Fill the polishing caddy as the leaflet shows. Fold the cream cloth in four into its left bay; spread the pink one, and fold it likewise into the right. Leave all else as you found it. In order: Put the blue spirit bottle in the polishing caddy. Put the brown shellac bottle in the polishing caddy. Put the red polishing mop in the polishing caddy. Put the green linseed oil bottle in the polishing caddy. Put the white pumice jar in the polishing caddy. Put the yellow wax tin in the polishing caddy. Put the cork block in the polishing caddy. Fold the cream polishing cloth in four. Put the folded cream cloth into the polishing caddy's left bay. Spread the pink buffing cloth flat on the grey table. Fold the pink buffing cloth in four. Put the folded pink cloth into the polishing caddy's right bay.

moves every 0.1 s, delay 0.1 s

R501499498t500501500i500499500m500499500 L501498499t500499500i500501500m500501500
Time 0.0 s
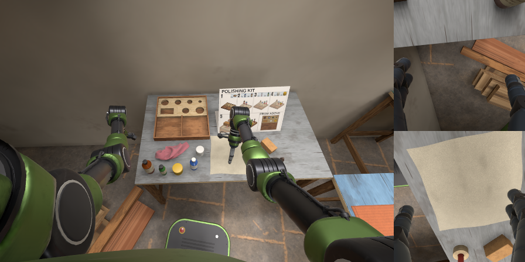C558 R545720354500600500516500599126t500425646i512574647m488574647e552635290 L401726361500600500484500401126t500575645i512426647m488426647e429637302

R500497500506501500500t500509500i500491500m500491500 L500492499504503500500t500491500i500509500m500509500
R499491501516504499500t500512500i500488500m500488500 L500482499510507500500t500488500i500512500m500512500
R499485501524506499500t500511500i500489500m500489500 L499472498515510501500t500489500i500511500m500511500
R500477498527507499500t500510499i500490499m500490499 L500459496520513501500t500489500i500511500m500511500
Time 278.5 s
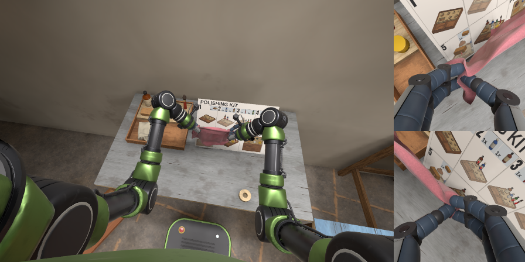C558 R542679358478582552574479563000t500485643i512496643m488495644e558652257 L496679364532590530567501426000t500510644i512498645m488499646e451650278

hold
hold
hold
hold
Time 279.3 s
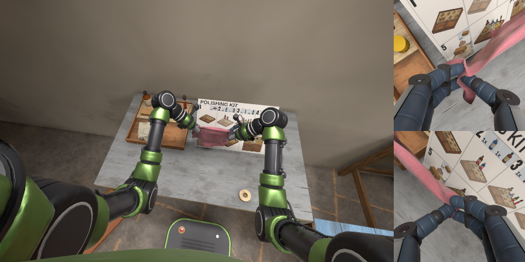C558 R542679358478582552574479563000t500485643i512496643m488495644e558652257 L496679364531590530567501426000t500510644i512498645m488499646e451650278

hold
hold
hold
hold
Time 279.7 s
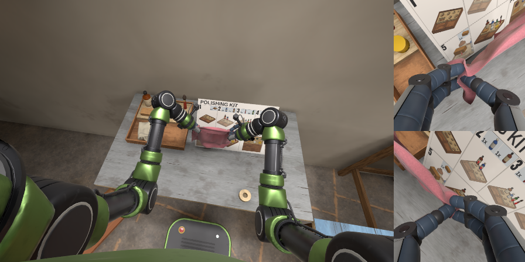C558 R542679358478582552574479563000t500485643i512496643m488495644e558652257 L496679364531590530567501426000t500510644i512498645m488499646e451650278

hold
hold
hold
hold
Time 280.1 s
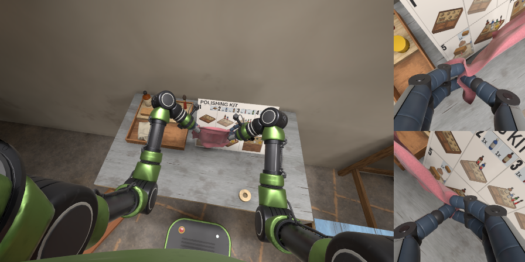C558 R542679358478582552574479563000t500485643i512496643m488495644e558652257 L496679364531590530567501426000t500510644i512498645m488499646e451650278

hold
hold
hold
hold
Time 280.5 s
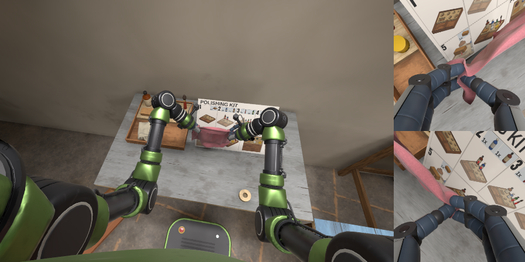C558 R542679358478582552574479563000t500485643i512496643m488495644e558652257 L496679364531590530567501426000t500510644i512498645m488499646e451650278

hold
hold
hold
hold
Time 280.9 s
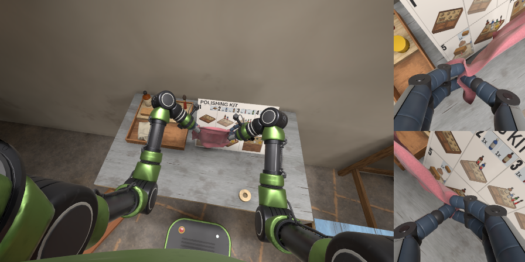C558 R542679358478582552574479563000t500485643i512496643m488495644e558652257 L496679364531590530567501426000t500510644i512498645m488499646e451650278

hold
hold
hold
hold
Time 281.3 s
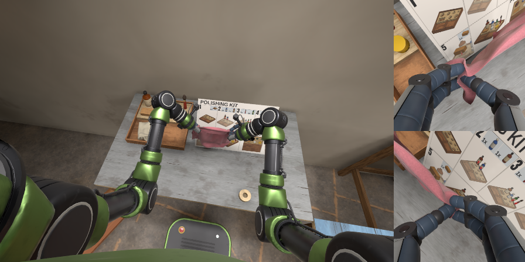C558 R542679358478582552574479563000t500485643i512496643m488495644e558652257 L496679364531590530567501426000t500510644i512498645m488499646e451650278

hold
hold
hold
hold
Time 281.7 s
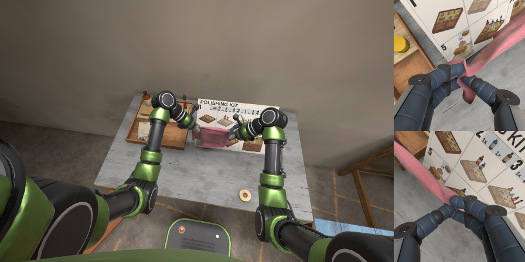C558 R542679358478582552574479563000t500485643i512496643m488495644e558652257 L496679364531590530567501426000t500510644i512498645m488499646e451650278

hold
hold
hold
hold
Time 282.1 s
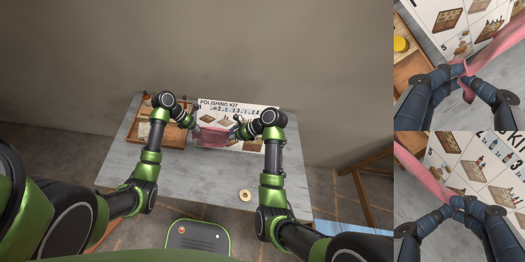C558 R542679358478582552574479563000t500485643i512496643m488495644e558652257 L496679364531590530567501426000t500510644i512498645m488499646e451650278

hold
hold
R499507500501496498500 L500507499501500501500
R499515498501493496500 L500515498
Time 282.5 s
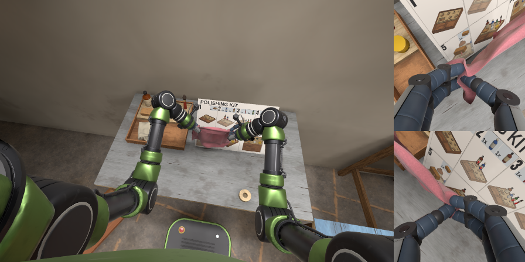C558 R542679358478582552574479563000t500485643i512496643m488495644e558652257 L496679364531590530567501426000t500510644i512498645m488499646e451650278

R498519489500493494500 L498519488501501501500
R496518477499496493500 L496518476502503501500
R494516467498499493500 L494516466502504501500
R493515462498500494500 L494515462502504501500
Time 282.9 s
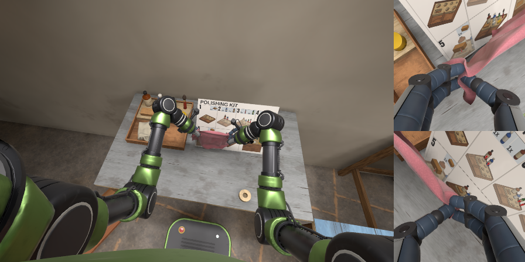C558 R542685355480584551568475569000t500485643i512496643m488495644e557652254 L496684361531590531566503425000t500510644i512498645m488499646e450652273

R493516462496501495500 L494517462500504502500
R494520463495500496500 L494521463499504502500
R494525465493500498500 L494526464498503502500
R495530465491499501500 L495530465496502502500
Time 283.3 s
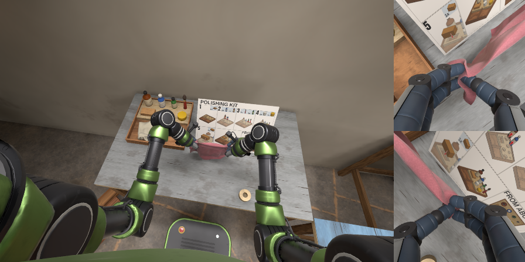C558 R540691343486587548567473569000t500485643i512496643m488495644e555654244 L494691349531590530562505422000t500510644i512498645m488499646e448654262

R494533465490499503500 L495532465495501502500
R495534465489498503500 L495534465495501502500
R495534466490498502500 L494534465495501502500
R495534466491497502500 L494534465495501503500
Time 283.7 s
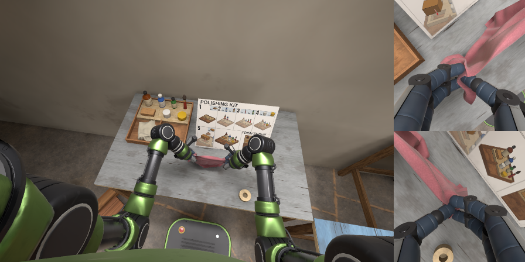C558 R538702330483591537566482573000t500485643i512496643m488495644e555655236 L492702336529592525561503421000t500510644i512498645m488499646e446655252

R494533467492497501500 L495534466496500503500
R494533467493497500500 L495533466496500503500
R494532467495497498500 L495532467497500503500
R495532466496496497500 L495532467497500503500
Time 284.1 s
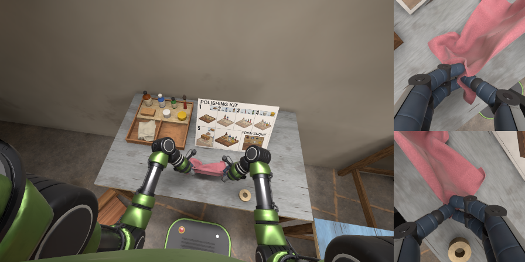C558 R536714319481594527564491576000t500485643i512496643m488495644e555655231 L490714324526594520560500420000t500510644i512498645m488499646e444655244

R495532466497496497500 L495532466498500503500
R495532467497496497500 L495531467498500503500
R495530471498496497500 L495529471498500503500
R496528476 L496528476
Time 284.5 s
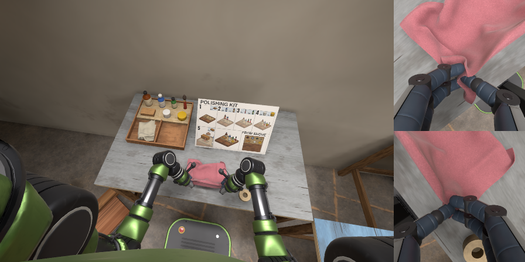C558 R534726307483596522560492579000t500485643i512496643m488495644e555654224 L488726313522596517560500420000t500510644i512498645m488499646e442654236

R497525482 L497525482
R498522486 L497522486
R499514491 L498514492
hold
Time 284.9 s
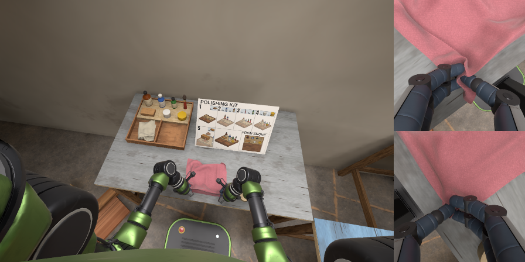C558 R533735300484597521558492581000t500485643i512496643m488495644e556654221 L487735306521597516560500420000t500510644i512498645m488499646e440653233

hold
L500500499
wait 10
R500500503 L501500503
R501501507m500481487 L501501507t500469480i500523486
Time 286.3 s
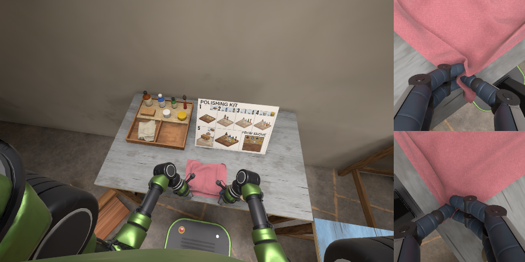C558 R532737299484597521558492581000t500485643i512496643m488495644e556654220 L487737305521597516560500420000t500510644i512498645m488499646e440653233

R502501510t500518491i500494495m500492493 L502501509t500479488i500513492m500515491
R502501510t500502500i500514502m500513501 L501501509t500499497i500493499m500493498
R501500506t500490503i500527504m500528503 L501500506t500514501i500479501m500479500
R500499502t500486504i500529504m500527503 L500499503t500518501i500476501m500476500
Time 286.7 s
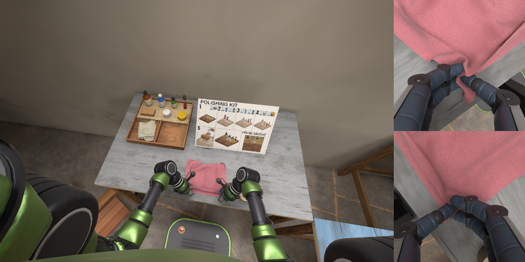C558 R533737302484597521558492581000t500487642i512498643m488498643e555654223 L487737308521597516560500420000t500510644i512497645m488497646e441653236

R500498500m500522502 L500498500t500518503i500480502m500479501
R501497499t500494501i500509501m500510501 L499497499t500508501i500491501m500490501
R501496499i500502500m500503500 L499496499m500497500
R501496499 L498496500t500499500
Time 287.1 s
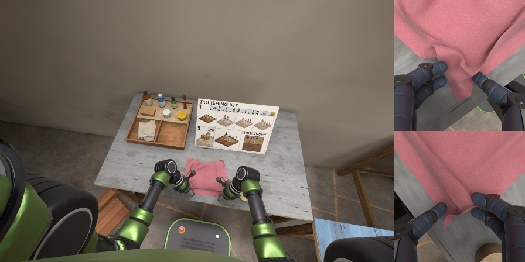C558 R533737303484597521558492581034t500474646i512526647m488525647e555654224 L487737309521597516560500420036t500527645i512475647m488474646e442654236

R501495499 L498495500i500501500m500501500
R502494499t500497500i500503500m500503500 L498494500t500502500i500498500m500498500
R505486498 L496486500
R508477499500501500500t500498500i500502500 L493478501500499501500
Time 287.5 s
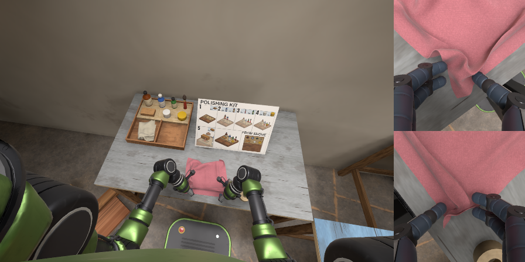C558 R534735303484597521558492581035t500473646i512526647m488525647e555654223 L487735309521597516560500420035t500527645i512474647m488474646e442653236

R511473505498508499500 L490474508498495501500
R513475513496517499500 L488475517496489502500
R514483522493526499500 L488482531494480504500
R514490529492532500500 L488489541492473505500
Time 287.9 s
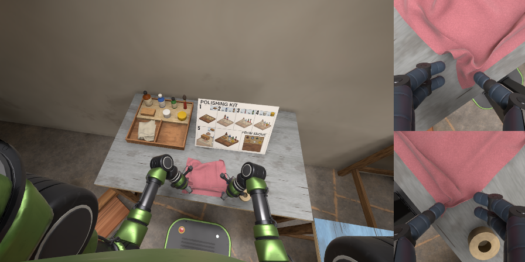C558 R537727305487597520565493576040t500471646i512528647m488528647e555654223 L483727312519597515565499424039t500529646i512472647m488472646e442653236

R514495533491536499500 L489494548491469506500
R514496533491537499500 L488495550490468506500
R513496533491537499500 L489496548490468506500
R513496532492537500500 L489496544491470505500
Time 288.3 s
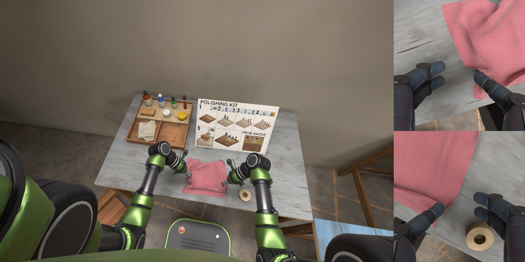C558 R542725315495599513590499543040t500471646i512528647m488528647e555655230 L479724327508599509587497451040t500529646i512472647m488472646e445655247

R513496531492536499500 L491496535493476504500
R512496528493533499500 L493496526496483503500
R510497523494526499500 L496498514498490502500
R507497516496519500500
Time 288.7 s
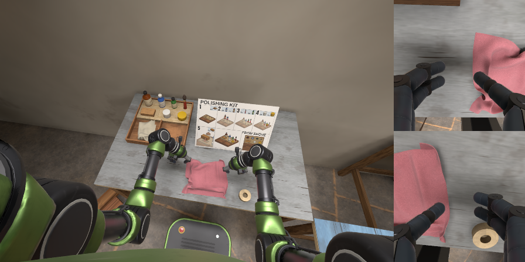C558 R547724326500600503600500501040t500471646i512528647m488528647e556655239 L476723340501600500598499480040t500529646i512472647m488472646e447654259

R504498508 L500499500
hold
R500500499500501500500
R500500499 L500500499
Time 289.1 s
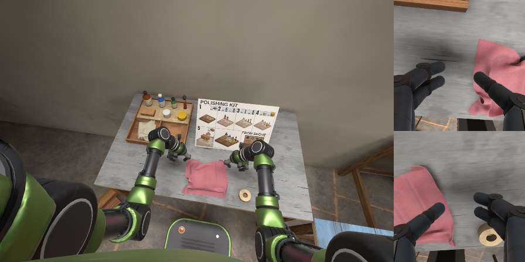C558 R549723330500600500599500484040t500471646i512528647m488528647e556654243 L475723342500600500599500484040t500529646i512472647m488472646e447654260

hold
R499500501500500499500 L501500500
R494503508500500497500 L509503500500500499500
R488507517500500494500 L518507500500500498500
